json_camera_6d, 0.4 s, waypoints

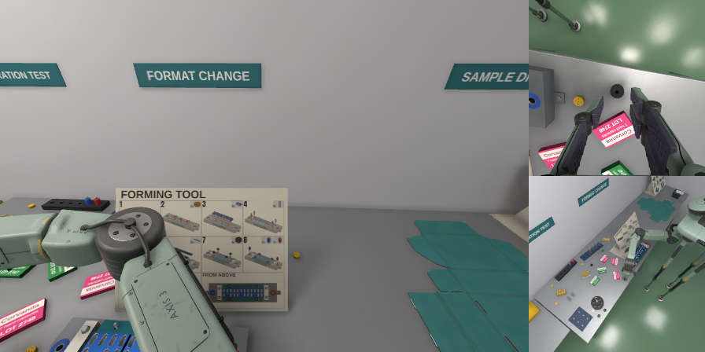R -564 324 374, 1 87 49, -99 6 -10, 39. Base. Camera 540, 0 -87 -49
{"arm": {"position": [-0.564, 0.324, 0.374], "rotation": [0.117, 0.483, -0.868, -0.993, 0.062, -0.099], "gripper": 0.039}, "base": [0.000, 0.000, 0.000]}

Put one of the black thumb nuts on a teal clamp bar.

{"arm": {"position": [-0.564, 0.363, 0.396], "rotation": [0.116, 0.484, -0.867, -0.993, 0.055, -0.102], "gripper": 0.039}, "base": [0.000, 0.000, 0.000]}
